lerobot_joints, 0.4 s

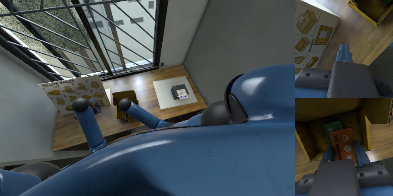R joints -43 2 104 -10 -99 51, 395 23 96, 21 -5 -98, -18 -98 1, 48. L joints 3 -5 128 2 -107 -79, 437 228 186, 28 -2 -96, -93 -23 -27, 0. Torso joints 709. Base. Camera 89 -19 864, 42 -14 -89, -31 -95 0
{"right_j1.pos": -42.8, "right_j2.pos": 2.1, "right_j3.pos": 103.9, "right_j4.pos": -10.3, "right_j5.pos": -98.6, "right_j6.pos": 51.2, "right_grip.pos": 51, "left_j1.pos": 3.3, "left_j2.pos": -4.7, "left_j3.pos": 127.6, "left_j4.pos": 2.2, "left_j5.pos": -106.5, "left_j6.pos": -79.0, "left_grip.pos": 0, "t1.pos": 709.3, "forward.pos": 0.0, "left.pos": 0.0, "turn_left.pos": 0.0}

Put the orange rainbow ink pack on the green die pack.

{"right_j1.pos": -43.3, "right_j2.pos": 6.1, "right_j3.pos": 98.7, "right_j4.pos": -9.9, "right_j5.pos": -96.7, "right_j6.pos": 50.1, "right_grip.pos": 43, "left_j1.pos": 4.2, "left_j2.pos": -3.2, "left_j3.pos": 129.8, "left_j4.pos": 3.8, "left_j5.pos": -109.1, "left_j6.pos": -96.7, "left_grip.pos": 0, "t1.pos": 709.3, "forward.pos": -0.2, "left.pos": 0.0, "turn_left.pos": 0.0}
